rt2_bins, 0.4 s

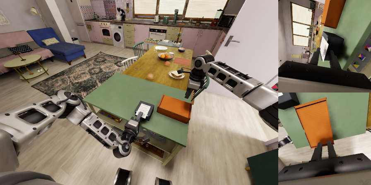R 569 -193 157, 0 0 -100, 96 -27 0, 18. L 427 67 68, 96 -21 -21, -20 4 -98, 30. Base. Camera 121 16 551, 72 14 -68, 19 -98 0

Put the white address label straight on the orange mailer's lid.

0 128 128 128 128 128 128 212 128 128 128 128 128 128 205 128 128 128
